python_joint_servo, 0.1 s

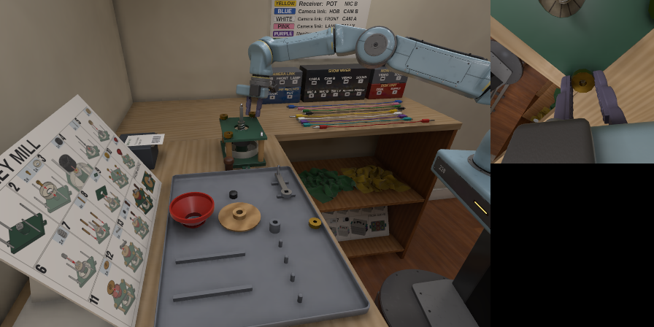R joints 24 70 19 34 -32 91 -112, 753 -200 119, 9 21 -97, 93 -37 0, 26. Torso joints 581. Camera 710 713 451, 8 -86 -50, -100 -9 0
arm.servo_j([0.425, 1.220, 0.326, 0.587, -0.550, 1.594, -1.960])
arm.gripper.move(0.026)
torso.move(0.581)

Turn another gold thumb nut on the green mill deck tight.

arm.servo_j([0.428, 1.206, 0.327, 0.620, -0.539, 1.565, -1.928])
arm.gripper.move(0.023)
